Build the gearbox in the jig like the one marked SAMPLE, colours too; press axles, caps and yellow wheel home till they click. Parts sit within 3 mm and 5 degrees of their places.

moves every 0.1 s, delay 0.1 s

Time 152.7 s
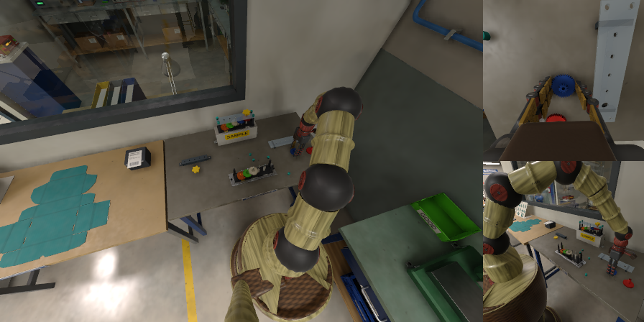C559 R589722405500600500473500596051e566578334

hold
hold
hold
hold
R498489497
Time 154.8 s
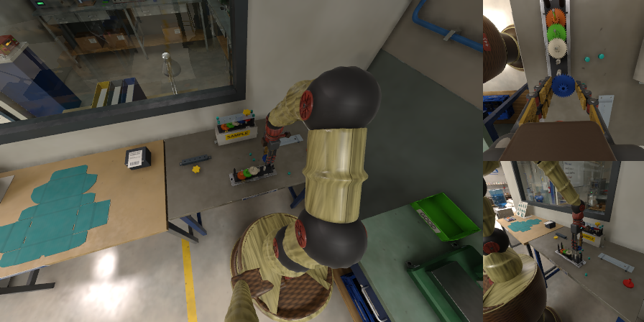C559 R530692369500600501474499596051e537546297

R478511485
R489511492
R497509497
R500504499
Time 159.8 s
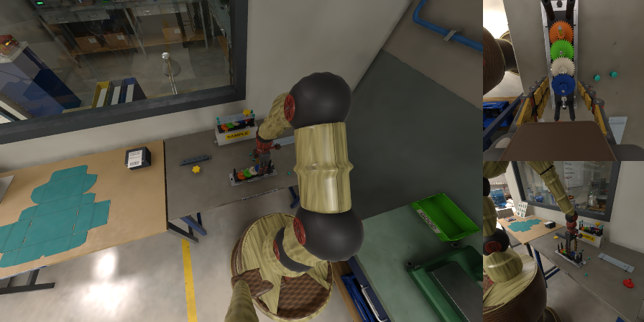C559 R526705366500600500474500596065e534550302

R519472508500500500504
R532478514
R543485519
R549491522
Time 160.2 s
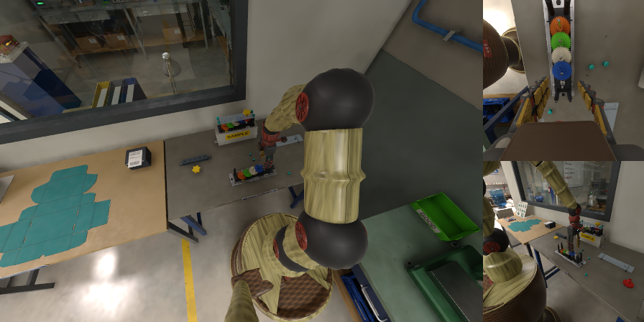C559 R536694371499600501473499596065e540547300

R550495522
R550498522
R549501522
R549503521
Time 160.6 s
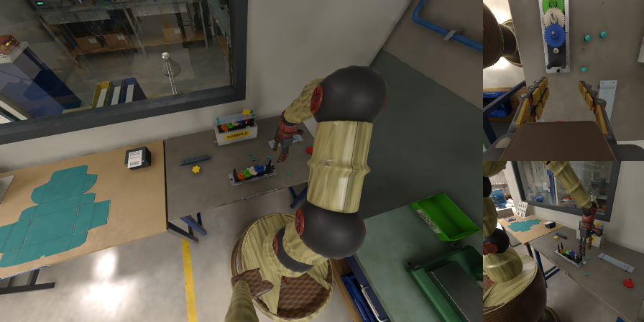C559 R560693381499600500473500596069e548551307

R549504521
R549504522
R548506522
R548508521
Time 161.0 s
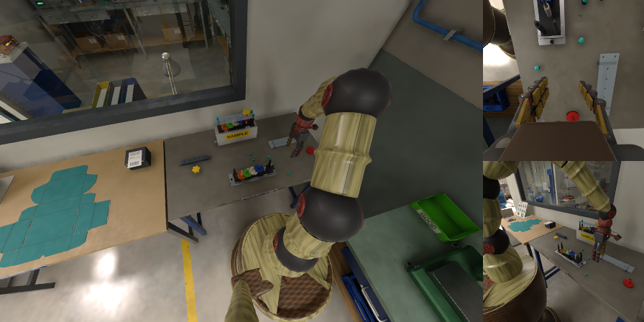C559 R582696391499600500473500596069e558557315

R548509521
R548509521
R546511521
R545512521
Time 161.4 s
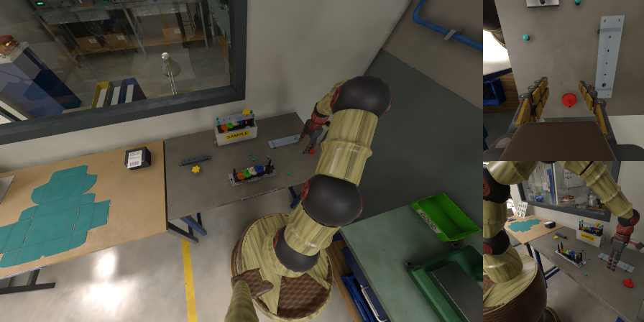C559 R602701400499600500473500596069e569566324

R539514517
R531514514
R520513509
R509511504
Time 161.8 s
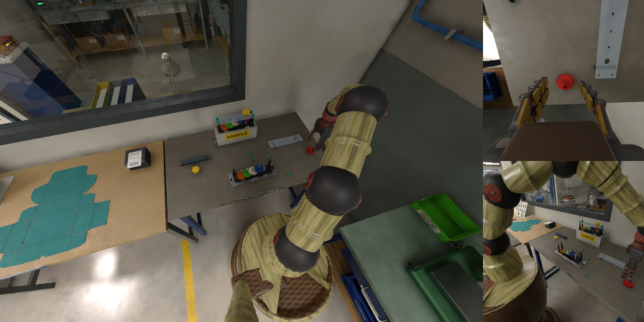C559 R615707406499600500473500596069e577576330

R502507500
hold
hold
hold
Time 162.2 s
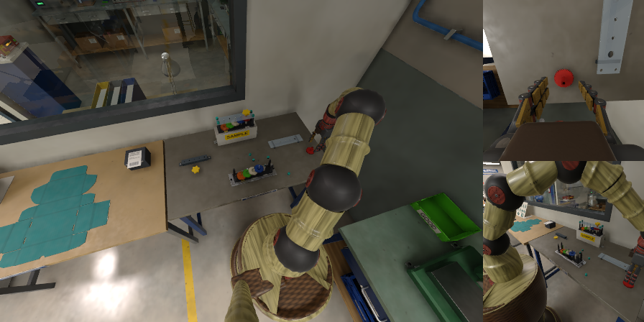C559 R617709406500600500473500596069e578577331

hold
hold
R499498499
R498497499
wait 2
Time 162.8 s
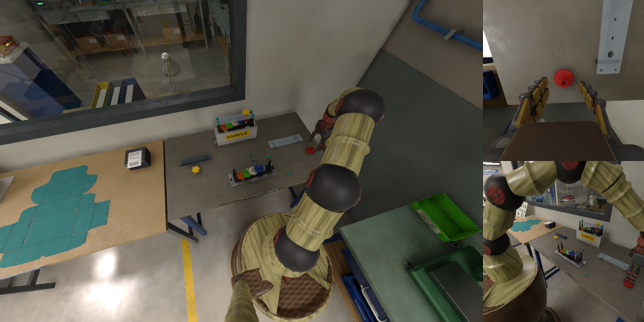C559 R617709407500600500473500596069e578577330

hold
R499507499
R498517499
R498524499
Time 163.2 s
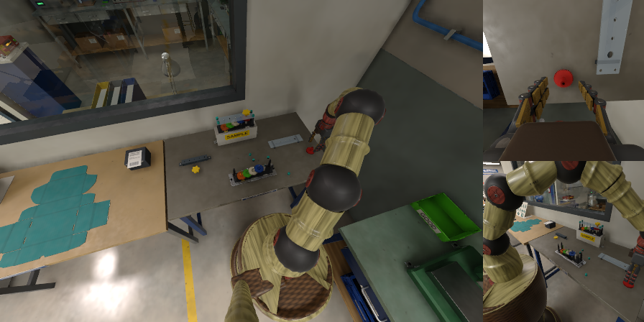C559 R616713407500600500473500596069e578579332

R499524500
R500518499
R500510498
R500502498
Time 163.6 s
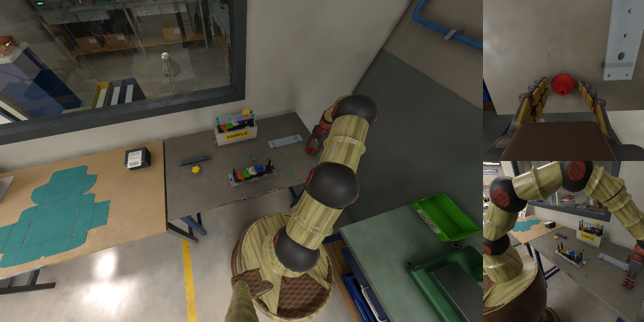C559 R616722407500600500473500596069e580584334

R499499498
hold
R499498499500500500460
R499498499500500500460
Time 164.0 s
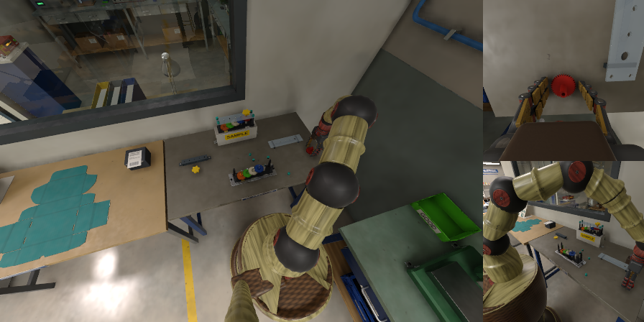C559 R616722407500600500473500596069e580584335

R499498499500500500460
hold
R500498499500500500460
R500498499500500500460
